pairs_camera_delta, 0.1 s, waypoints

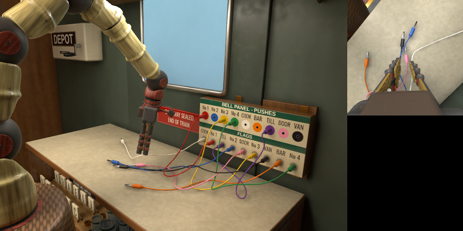R -121 130 1079, -21 94 25, 0 -26 97, 28. Base. Camera 486, 1 -97 -25

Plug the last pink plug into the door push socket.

position x=-2 y=+33 z=+0 rotation rx=+0.0 ry=-0.8 rz=-0.2 | base forward=+0 left=+0 turn_left=+0.0
